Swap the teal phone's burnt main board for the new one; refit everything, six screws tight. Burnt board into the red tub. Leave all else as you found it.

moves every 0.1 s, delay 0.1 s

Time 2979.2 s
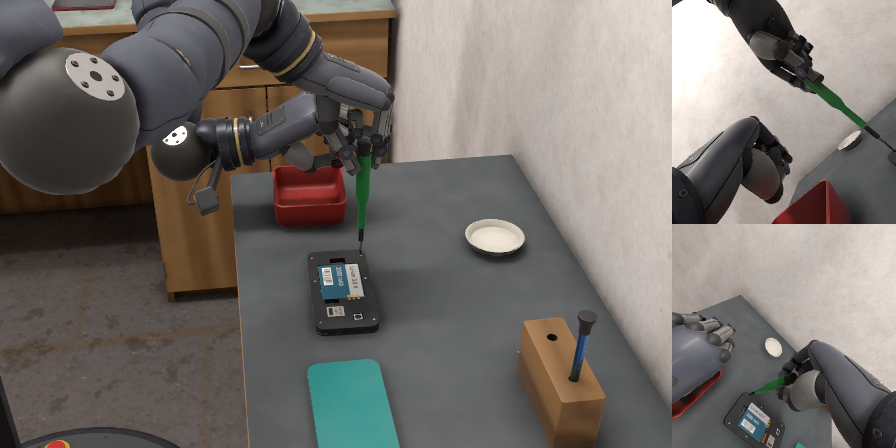C534 R510619459509599491597493523000t510539623i517562625m507545562r490543556l479539553e459566379 L511632487586549515449586508000t521456581i517452624m506456574r490460566l477462560e441593552

R499503498
R499502498
R500501499
R500500499
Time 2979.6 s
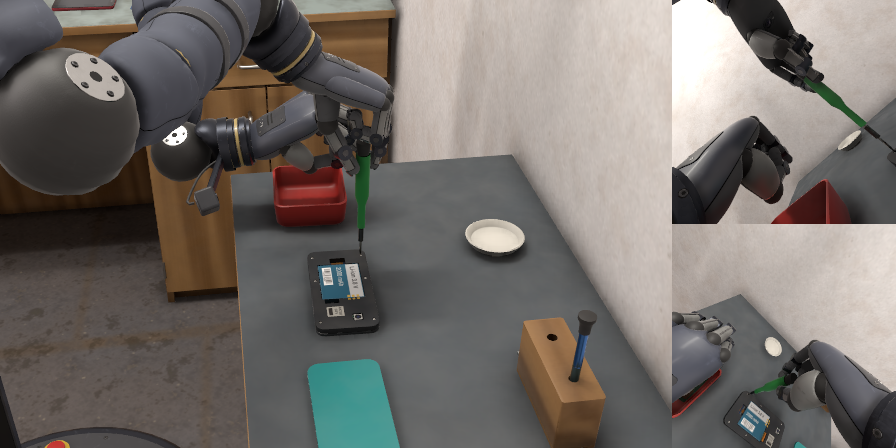C534 R509619458509599491597493523000t511539623i517562625m507545562r490543556l479539553e459566379 L511632487586549515449586508000t521456581i517452624m506456574r490460566l477462560e441593552

R499498499
R500496499
R500496500
R500498500500500499500
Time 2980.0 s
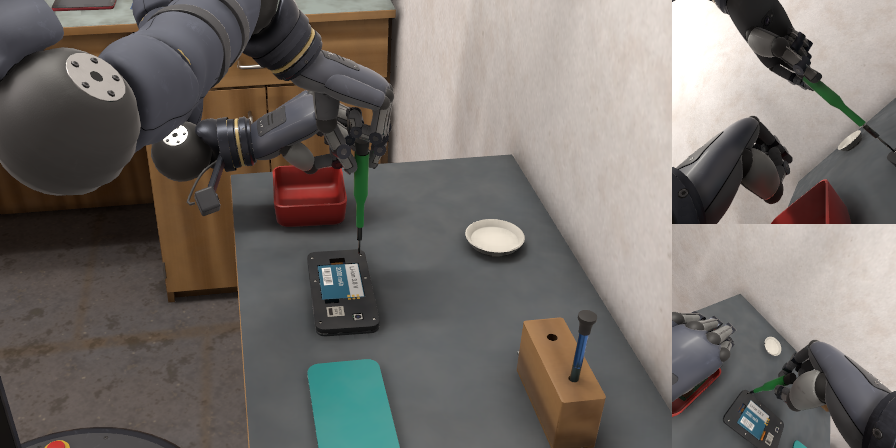C534 R509618458508599491597494523000t514538624i517562625m507545562r490543556l479539553e459566379 L512632487586549515449586508000t521456581i517452624m506456574r490460566l477462560e441593552

hold
R499501500
hold
hold
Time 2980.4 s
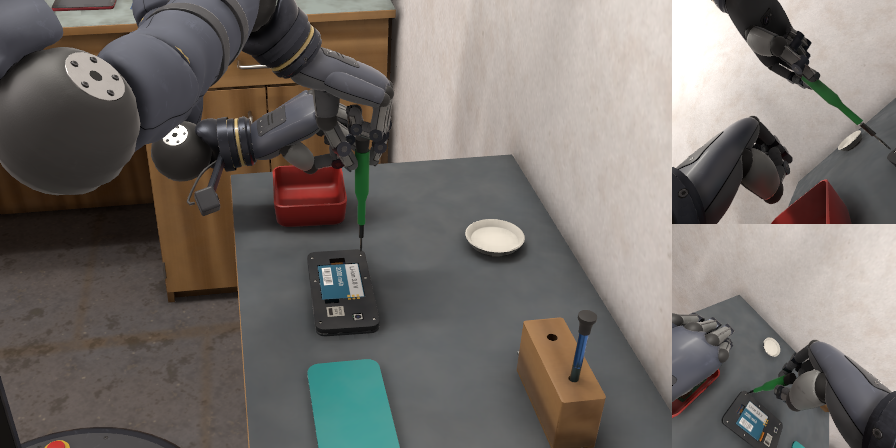C534 R509617458509599491597493523000t514538624i517562625m507545562r490543556l479539553e458566378 L512632487586549515449586508000t521456581i517452624m506456574r490460566l477462560e441593552

hold
R500498499500483500500 L491500499
R500496498500465500500e499473472 L482500498500501500500
R499494497500458500500e502464469 L477500497
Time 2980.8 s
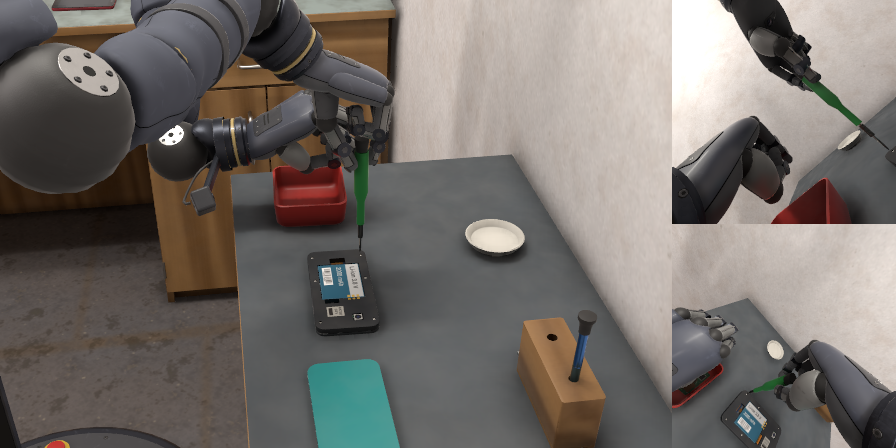C534 R509617458511599493589493546000t514538624i517562625m507545562r490543556l479539553e458560373 L508632486586550515449586509000t521456581i517452624m506456574r490460566l477462560e439593552

R498494497501457500500e506460475 L478500497
R495496498501458500500e510458483 L480500498
R494497499501460500500 L482500499
R494498499501466500500 L487500499
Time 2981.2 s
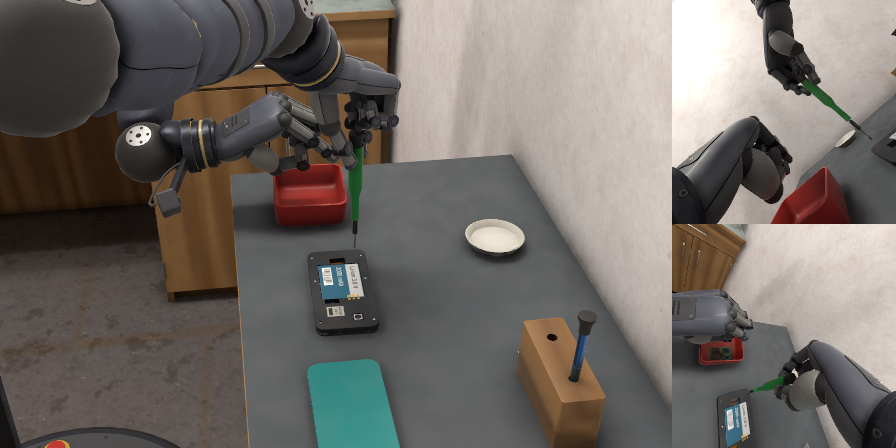C534 R507616457513599500546494588000t514538624i517562625m507545562r490543556l479539553e462543365 L499632485586549514449586509000t521456581i517452624m506456574r490460566l477462560e436594553

R495498498501473500500
R496499498500477500500
R497499498500478500500e506490504
R495499499500475500500e495519500
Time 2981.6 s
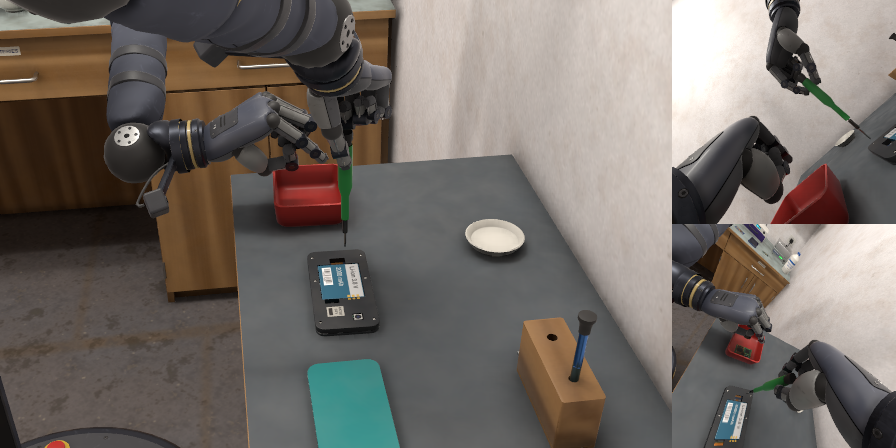C534 R505615457513599505512493599000t514538624i517562625m507545562r490543556l479539553e468532367 L498632485586549514449586509000t521456581i517452624m506456574r490460566l477462560e435594553

R492500499500471501500e492531501
R492500498500468500500e498524507
R492499499501463500500e507513515
R491500500501459500500
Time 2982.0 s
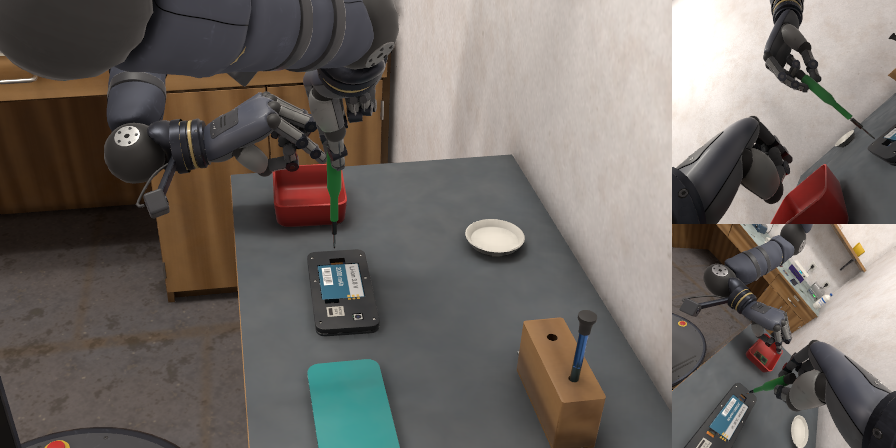C534 R502615456509599509472493596000t514538624i517562625m507545562r490543556l479539553e466540368 L498632485586549514449586509000t521456581i517452624m506456574r490460566l477462560e435594553

R491500501500457500500
R491501500499457500500
R493501500499457500500e520501536
R495502500500457499500e520497538
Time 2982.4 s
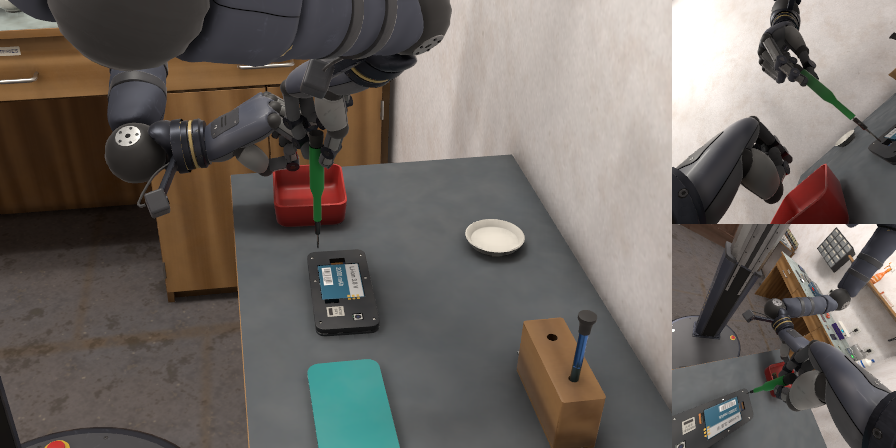C534 R498615456500599514417493555000t514538624i517562625m507545562r490543556l479539553e474544382 L498632485586549515449586509000t521456581i517452624m506456574r490460566l477462560e435594553

R498503501500457499500e519497541
R500504502499457500500
R501504502499457500500
R501503502499463499500e510495536
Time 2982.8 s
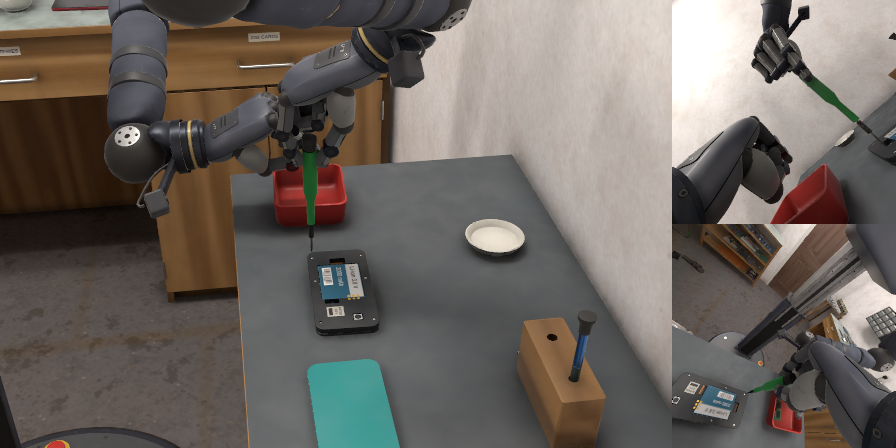C534 R497616457493599513400493502000t514538624i517562625m507545562r490543556l479539553e480543395 L498632485586549515449586509000t521456581i517452624m506456574r490460566l477462560e435595553

R500502501499479499500
hold
R500500498499499500500
hold
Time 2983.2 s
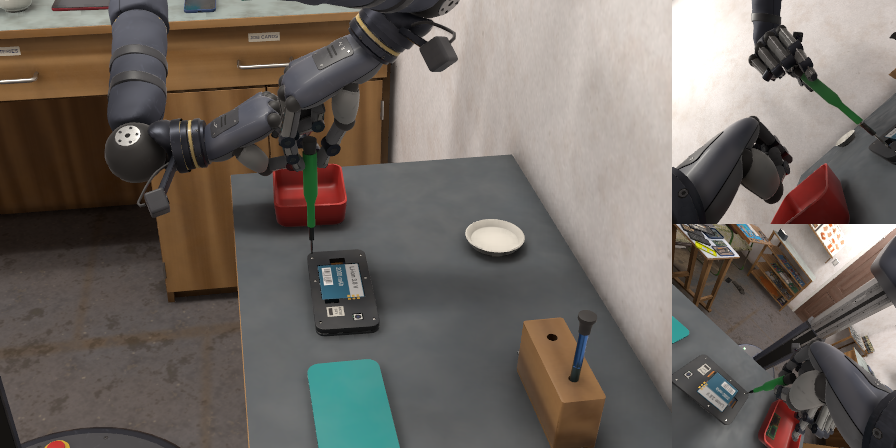C534 R497617457491599510403493476000t514538624i517562625m507545562r490543556l479539553e482542405 L498632486586549514449586509000t521456581i517452624m506456574r490460566l477462560e435594553

hold
R500502500
R500504500
hold
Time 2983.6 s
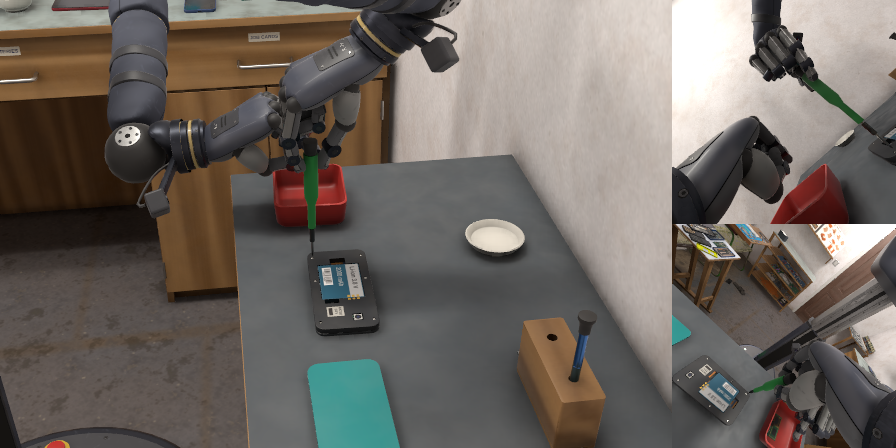C534 R497618457490599509403493476000t514538624i517562625m507545562r490543556l479539553e482542405 L498632485586549514449586509000t521456581i517452624m506456574r490460566l477462560e435594553

hold
hold
hold
R500500501
hold
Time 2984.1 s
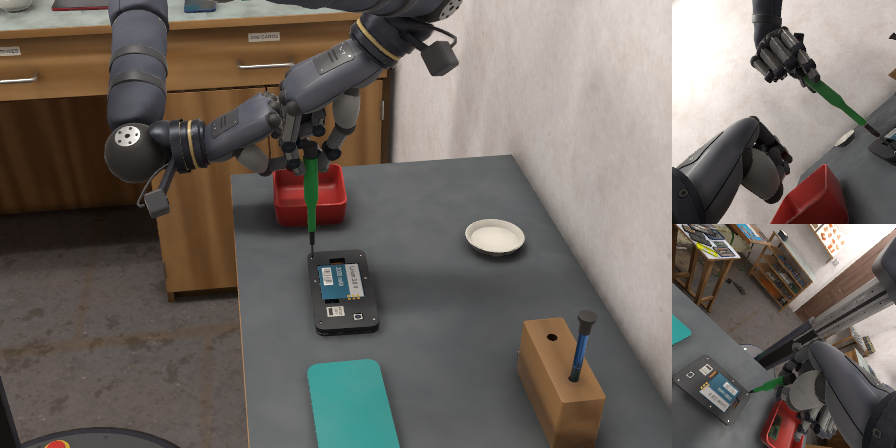C534 R497618457490599509403493476000t514538624i517562625m507545562r490543556l479539553e482542405 L498632485586549514449586509000t521456581i517452624m506456574r490460566l477462560e435594553

hold
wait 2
R499499501
hold
hold
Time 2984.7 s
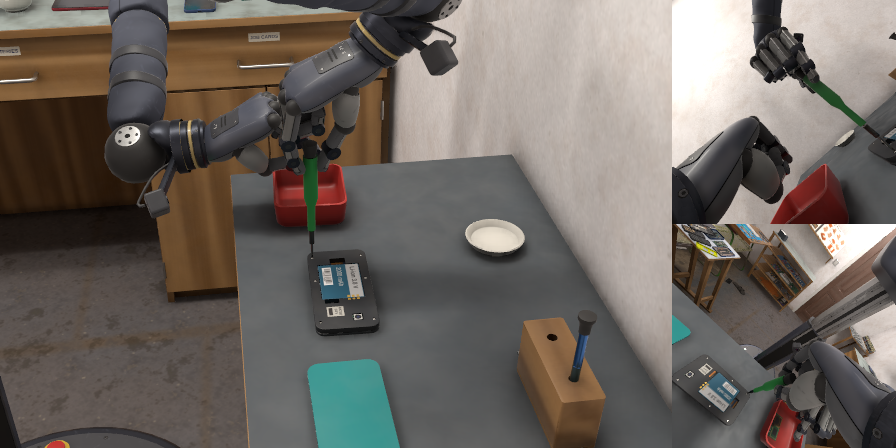C534 R497618457490599509403493476000t514538624i517562625m507545562r490543556l479539553e482543405 L498632485586549514449586509000t521456581i517452624m506456574r490460566l477462560e435594553

R500500500
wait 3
R500500500
hold
hold
R500501500
R500502500
hold
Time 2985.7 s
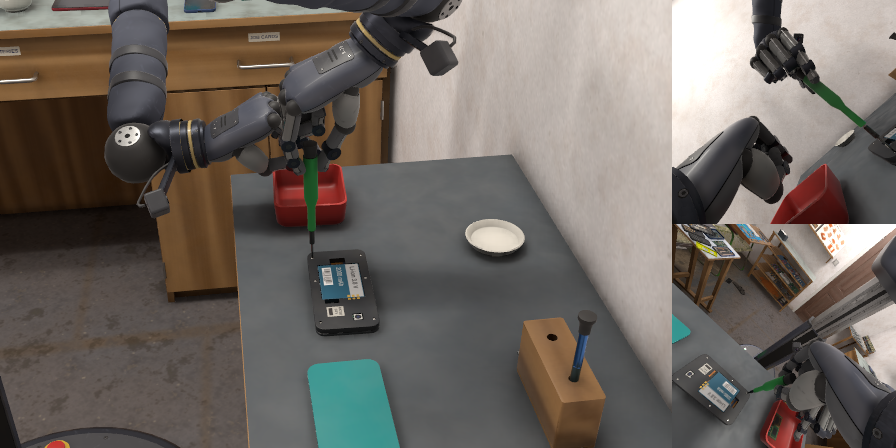C534 R497618457490599509403493476000t514538624i517562625m507545562r490543556l479539553e482543405 L498632485586549514449586509000t521456581i517452624m506456574r490460566l477462560e435594553

hold
R500500500
R500498499
hold
R500499500
hold
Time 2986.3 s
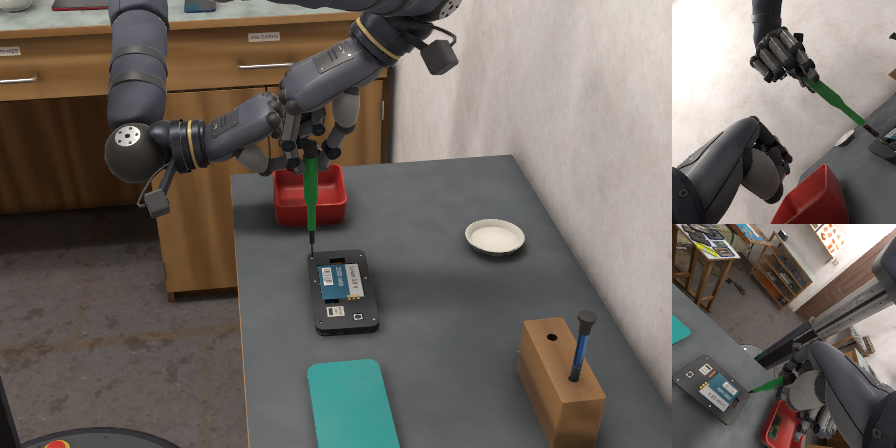C534 R497618457490599509403493476000t514538624i517562625m507545562r490543556l479539553e482543405 L498632485586549514449586509000t521456581i517452624m506456574r490460566l477462560e435594553

hold
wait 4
R499502500
R499503500
hold
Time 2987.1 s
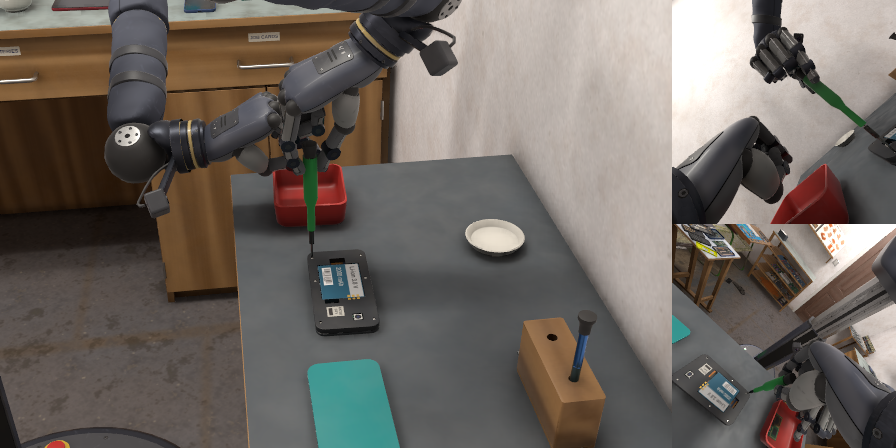C534 R497619457490599509403493476000t514538624i517562625m507545562r490543556l479539553e482543405 L498632485586549514449586509000t521456581i517452624m506456574r490460566l477462560e435594553

hold
R500503500
R500504499
R500505499
R500506498500501500500
R500506498500506500500
R500506498500512500500
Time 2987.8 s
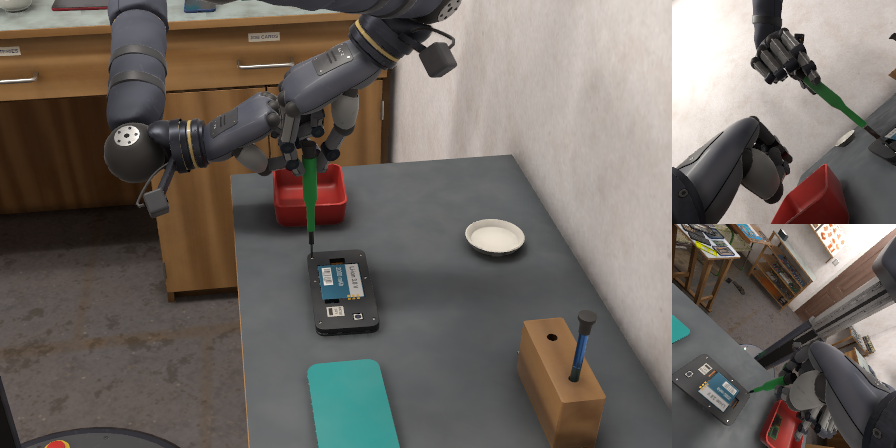C534 R497619457491599509403493476000t514538624i517562625m507545562r490543556l479539553e482543405 L498632485586549514449586509000t521456581i517452624m506456574r490460566l477462560e435594553

R500506498500515500500
R500506498500515500500
R499506498500509500500
R500505499500504500500
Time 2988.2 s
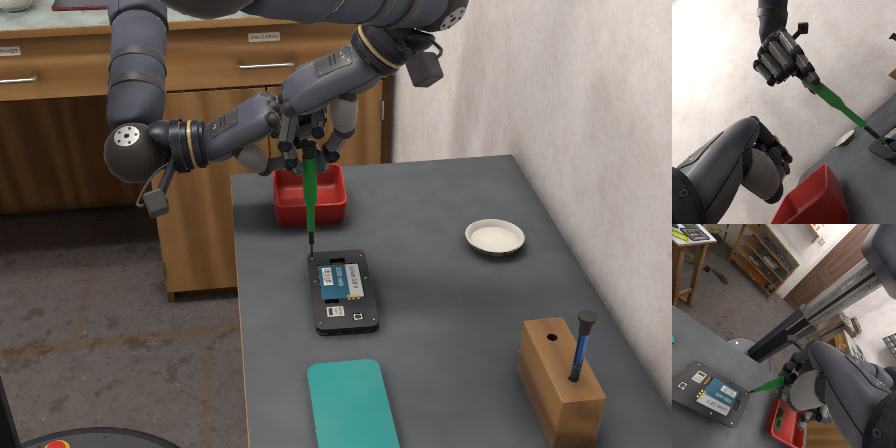C534 R497619457492599511400493495000t512539624i517562625m507545562r490543556l479539553e481544401 L498632485586549514449586509000t521456581i517452624m506456574r490460566l477462560e435594553

hold
hold
R500506499500506500500e499500495
R500506498500513500500e497500489
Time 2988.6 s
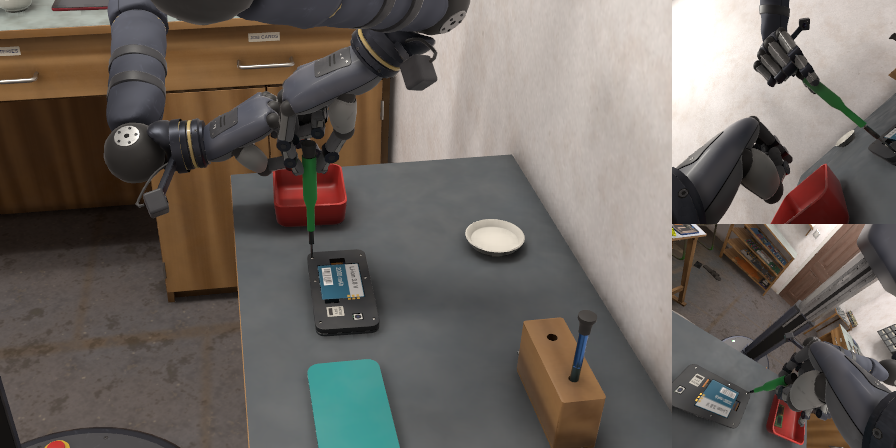C534 R497619457493599512400493499000t512539624i517562625m507545562r490543556l479539553e480544399 L498632486586549514449586509000t521456581i517452624m506456574r490460566l477462560e435594553

R500505496499516500500
R499506497500514500500
R500506498500509500500
hold
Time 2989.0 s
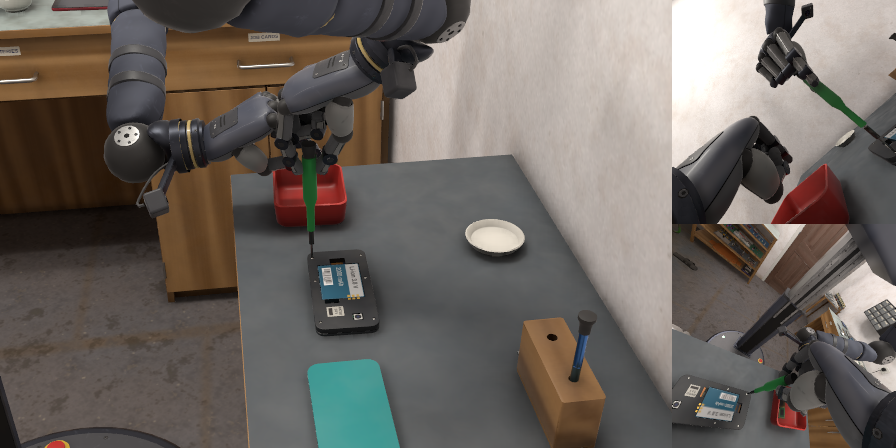C534 R497619457495599513402493517000t511539624i517562625m507545562r490543556l479539553e479544394 L498632485586549514449586509000t521456581i517452624m506456574r490460566l477462560e435594553

hold
R500505499500507500500
R499505498500513499500
R499506497500516500500
